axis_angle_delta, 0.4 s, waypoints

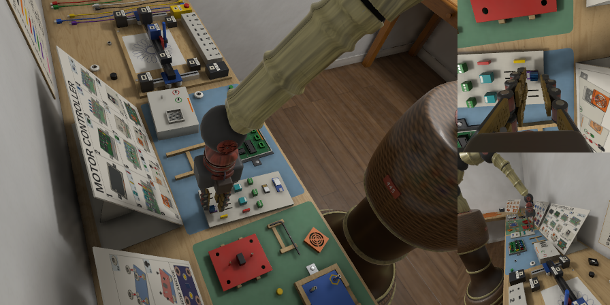R 661 -75 58, 1 0 -100, 100 4 1, 22. Base. Camera 788 252 755, -24 -54 -81, -96 28 10

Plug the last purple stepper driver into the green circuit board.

position: 0.0 0.0 -1.7
